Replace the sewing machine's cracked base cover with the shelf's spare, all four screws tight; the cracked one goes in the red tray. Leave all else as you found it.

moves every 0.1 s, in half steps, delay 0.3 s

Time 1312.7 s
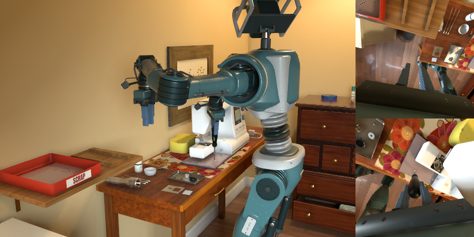C512 R541608680501596526487474596025e571528728 L470573573500600501547500588024e494531503

R502504504501608530500
R502504502501608530500
R502504502501608530500
R502504502501608530500
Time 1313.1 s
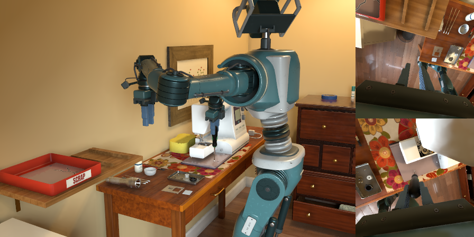C512 R541608680501596526572481567025e574534729 L470573573500600501547500588024e494531503

R502504502499608530500
R502504502499610530500e514522503
R502504502501610530500
R502504500501608528500
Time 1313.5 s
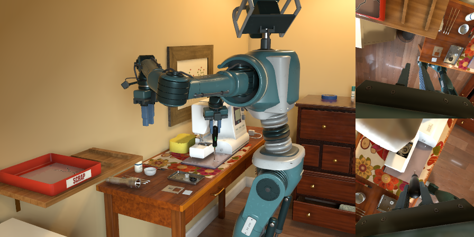C512 R541608680501596527600498505025e575538730 L470573573500600501547500588024e494531503

R502504500501608528500
R502504500501608530500e510522501
R502504500501608530500
R502504500501608530500
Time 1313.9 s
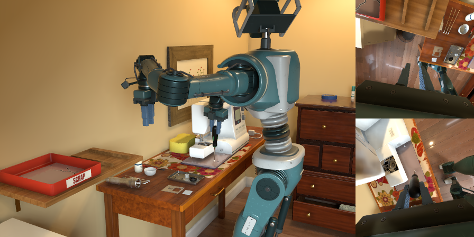C512 R541608680501596526563520425025e578544730 L470573573500600501547500588024e494531503

R500504500501610528500
R500504500501610528500e508522499
R500506500501608528500
R500506500501608530500
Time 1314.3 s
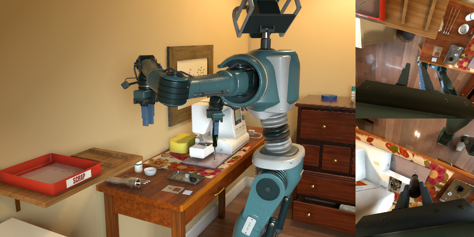C512 R542608680500596526486526405025e579549730 L470573573500600501547500588024e494531503

R500504500501608530500
R500504502501608528500e510524495
R498504502501608528500
R500504502500602526500
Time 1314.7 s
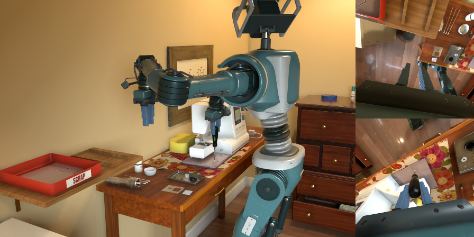C512 R541608680500596526417515446025e581554729 L470573573500600501547500588024e494531503

R500500500499564516500
R502496500500516504500
R502496500499460488500
R502498500498416476500e489460511
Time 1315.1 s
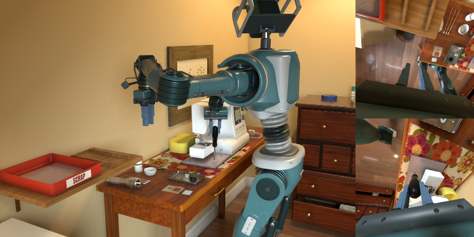C512 R541608680500597526401496516025e582559728 L470573573500600501547500588024e494531503

R500500502499398472500e483448512
R502500502499396472500
R502498500497396472500
R502498500497394472500e494472505
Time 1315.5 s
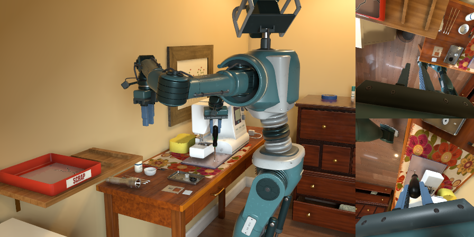C512 R541608680501597526403507478025e580552729 L470573573500600501547500588024e494531503

R500500502499394472500
R500500502499394472500
R500498502499394470500
R500498502499394470500
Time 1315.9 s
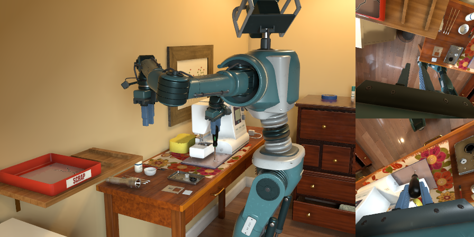C512 R542608680501597526450523416025e579547730 L470573573500600501547500588024e494531503

R498498502497394472500e494472501
R498500500497394472500
R498500500499394472500
R498500500499394470500
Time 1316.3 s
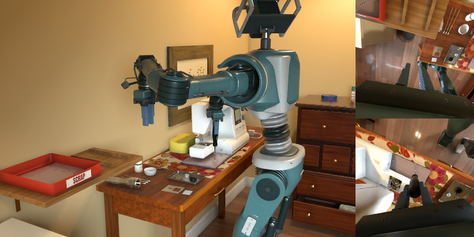C512 R542608680501597526530525408025e577542730 L470573573500600501547500588024e494531503

R498498502499394470500
R498498500497394472500e492474497
R498498500497394472500
R498500500499394470500e496492500
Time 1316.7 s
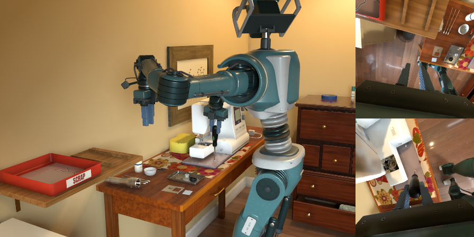C512 R541608680501597526591510459025e576537730 L470573573500600501547500588024e494531503

R498500500499394470500
R498500498499394472500
R498500498499394472500
R500500498499394470500e488474495
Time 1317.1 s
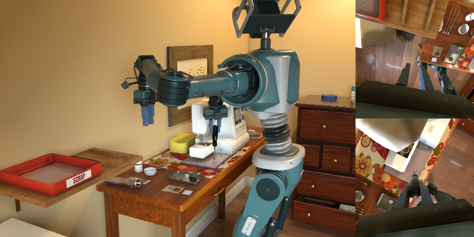C512 R541608681501597526592489537025e574534730 L470573573500600501547500588024e494531503

R500500498499394470500
R500500498497394472500
R500500498497394472500
R500498498499394470500
